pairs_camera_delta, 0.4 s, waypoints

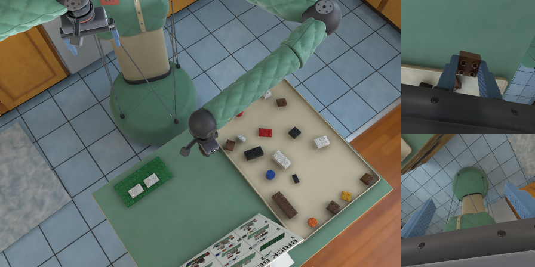R -292 -244 1084, 3 41 91, -97 22 -7, 110. L 14 53 1347, 3 39 92, -54 -77 35, 31. Camera 1335, -3 -40 -91

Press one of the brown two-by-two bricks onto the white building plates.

R: position x=-1 y=+1 z=+1 | L: position x=-152 y=+66 z=-23 rotation rx=-0.5 ry=-1.5 rz=-2.8 grip=-31
